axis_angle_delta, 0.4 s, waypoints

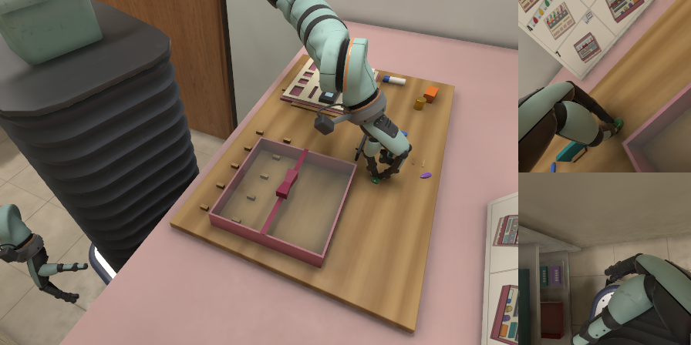R 136 -236 551, 67 57 -47, -5 -60 -80, 81, tips 13 -10 103, 18 89 104, 3 90 105. L 547 238 829, -1 -1 -100, -95 -31 2, 0, tips 13 -35 103, 14 -46 104, 5 -37 56. Base. Camera 661 -176 1255, -47 48 -74, 74 68 -2

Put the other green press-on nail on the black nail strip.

right position: 0.0 0.0 0.0; thumb: 0.0 0.0 0.0; index: 0.0 0.0 0.0; middle: 0.0 0.0 0.0
left position: -1.4 0.0 -0.2; rotation: -0.05 0.04 -1.00 3.4; thumb: 0.1 -0.9 -0.3; index: 0.2 0.9 -0.3; middle: 0.0 -0.1 -0.3
base: 0.0 0.0 0.0
